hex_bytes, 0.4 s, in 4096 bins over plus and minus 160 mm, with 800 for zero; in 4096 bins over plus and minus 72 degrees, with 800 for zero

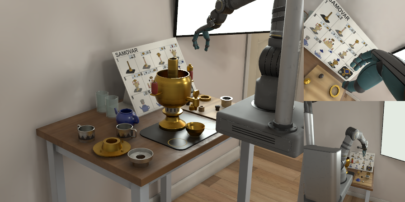R 212 449 1876, 0 100 0, -69 0 73, 37, tips 13 14 104, 20 64 105, 6 64 105. Base. Camera 730, 0 35 94, 100 1 0

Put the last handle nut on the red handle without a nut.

8CA808AE28027FD634882800800800800800800800800800800800800
